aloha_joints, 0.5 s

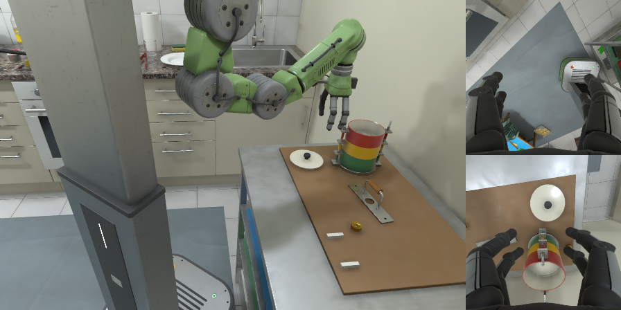R joints 25 -14 75 58 105 165 46, 455 -368 191, 1 -1 -100, 83 56 1, 78, tips 18 -50 147, 18 44 147, -18 43 147, -18 -44 147. L joints 49 -29 90 56 71 -161 112, 324 478 196, 0 0 -100, 0 -100 0, 126, tips 18 74 147, 18 -74 147, -18 -74 147, -18 74 147. Torso joints 808. Base. Camera -460 -579 629, 70 44 -56, 55 -83 3
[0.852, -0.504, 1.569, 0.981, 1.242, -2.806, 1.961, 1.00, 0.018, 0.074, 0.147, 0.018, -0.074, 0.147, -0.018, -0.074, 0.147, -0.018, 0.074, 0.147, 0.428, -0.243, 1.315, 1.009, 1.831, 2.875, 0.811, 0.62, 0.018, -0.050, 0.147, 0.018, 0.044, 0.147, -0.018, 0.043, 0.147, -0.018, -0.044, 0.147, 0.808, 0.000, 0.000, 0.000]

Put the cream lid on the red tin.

[0.854, -0.504, 1.569, 0.982, 1.243, -2.806, 1.960, 1.00, 0.018, 0.074, 0.147, 0.018, -0.074, 0.147, -0.018, -0.074, 0.147, -0.018, 0.074, 0.147, 0.340, -0.156, 0.721, 1.456, 1.985, 2.706, 1.324, 0.37, 0.018, -0.031, 0.147, 0.018, 0.027, 0.147, -0.018, 0.028, 0.147, -0.018, -0.027, 0.147, 0.808, 0.000, 0.000, 0.000]
